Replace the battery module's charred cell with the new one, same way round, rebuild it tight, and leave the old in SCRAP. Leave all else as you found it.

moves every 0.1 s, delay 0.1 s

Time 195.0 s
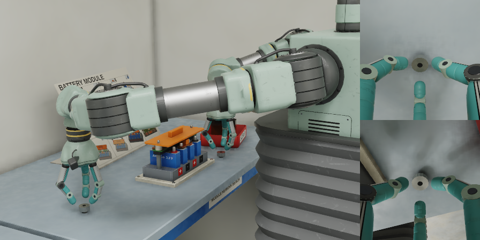C513 R531624670500600499598500518037t500473646i523513646m477513647e598544678 L437624561501600500414501449038t500527647i524486646m477486646e468556498

R501513499 L502512499
R501507499 L502506499
R501502499
hold
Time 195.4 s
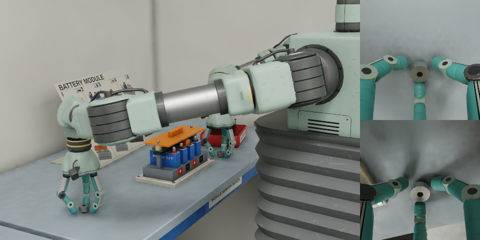C513 R531629670500600500598500518037t500473646i523513646m477513647e598546678 L437629561501600500414501449038t500527647i524486646m477486646e468558498

hold
Rt500504500i497498500m504498500 Lt500496500i497502500m503502500
Rt500511500i491495500m510494500 Lt500488500i490506500m510506500
Rt500504499i495497498m506497498 Lt500491500i492504500m507504500
Rt500502500i498499500m502499500 Lt500495498i494503498m506504498
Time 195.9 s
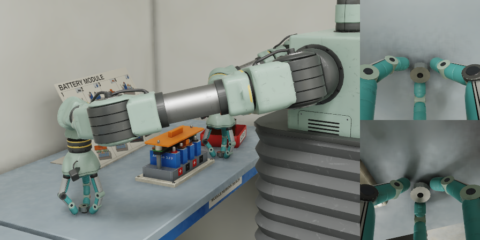C513 R531629670500600500598500518025t500480647i518510647m482511647e598546678 L437629561501600500414500449026t500520647i519489647m482489647e468558498

Rt500503499i496498499m504497498 Lt500491495i488507493m512507493
Rt500510496i488493495m512493494 Lt500486492i482511488m519511488
Rt500515493i481489489m519489489 Lt500485493
Rt500514494i483490491m518490491 Li483510490
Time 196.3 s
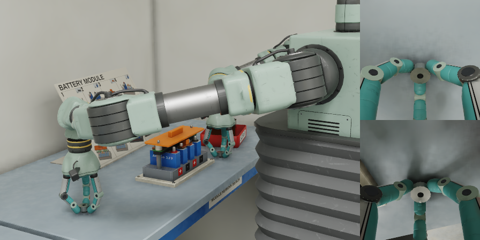C513 R531629670500600500598500518022t500481646i517509646m484509646e598546678 L437629561501600500414501449021t500518646i516491645m484491645e468558498

Rt500510496i486492493m514493494
Li483510491
Rm514493493
hold
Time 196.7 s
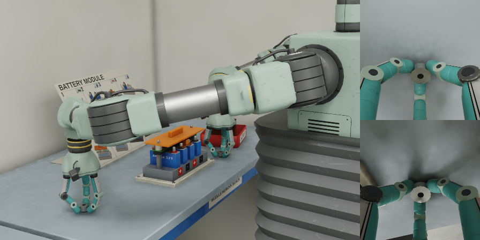C513 R531629670500600500598500518021t500482646i517509646m484509646e598546678 L437629561501600500414501449021t500518646i516491645m484490645e468558498

hold
R501493499 L501492500
R501486499500499500500 L501485500
R501475500500495500500 L503474502500499500500
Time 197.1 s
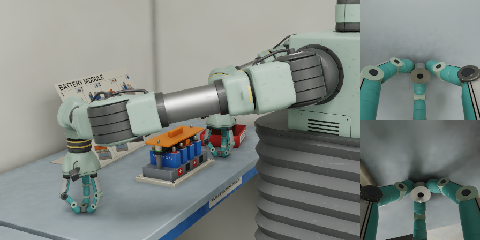C513 R531628670500600500598500518021t500482646i517509646m484509646e598545678 L437628561501600500414500449021t500518646i516491645m484490645e468557498

R501469500500489500500 L507466506500497500500
R501464499500477500500 L514457516500490500500
R500462499500467500500 L522452526500484500500m517511490
R499461499500459500500 L530453535500479500500
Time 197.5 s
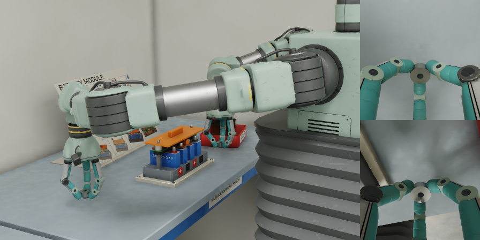C513 R531617670500600500594500535021t500482646i517509646m484509646e599537679 L439616564501600500418501443021t500518646i516491645m484490645e467551500

R499461498500457500500t500512494i484491491m516493491 L535457541500478500500
R498461497500456500500t500513494i482490490m518492490 L539463545500477500500
R496460497500456500500t500515493i480488488m520491489 L540467547500477500500
R494460496500456500500 L541471548500477500500
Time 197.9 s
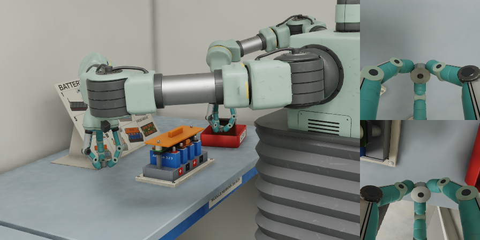C513 R530604669500600500563500578021t500482646i517509646m484509646e599527677 L452601579500600500436500423021t500518646i516491645m484491645e467545512

R492461495500456500500 L542474549500478500500
R490463494500456500500 L543477550500478500500
R487464493500456500500 L543480551500478500500
R482468490500456500500 L543486550500480500500
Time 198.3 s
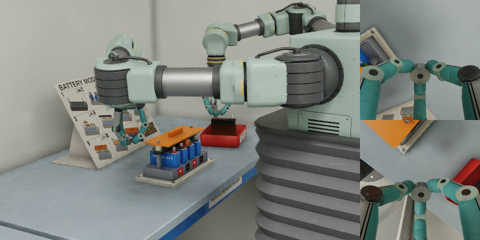C513 R527590668500600500512500599021t500482646i517509646m485509646e596518674 L467592597500600500460500408021t500518646i516491645m484491645e470542530

R477473487500456500500 L541492547500483500500
R472484485500456500500 L533500537500489500500
R470496483500457500500 L523508525
R470509483500460500500 L511514512
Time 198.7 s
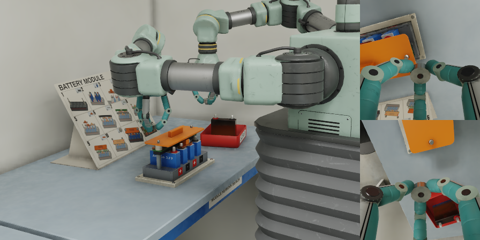C513 R518582664500600499459501591021t500482646i517509646m485509646e587514669 L480590613500600499479499402021t500518646i516491645m484491645e475543545

R473519484500465501500 L505515503
R479524488500478501500t500512494i482491490m516492491 L501510499t500486493i484511490m516512490
R487524492501490501500t500509496i485492492m514493493
R494521496
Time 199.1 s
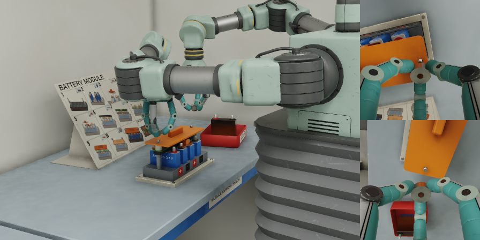C513 R508589659500600499428501569021t500482646i517509646m485509646e578519666 L482595615500600499479499402021t500518646i516491645m484491645e476546546

R500517498
R501510499i485492492m514494493
R502504499
R501500499
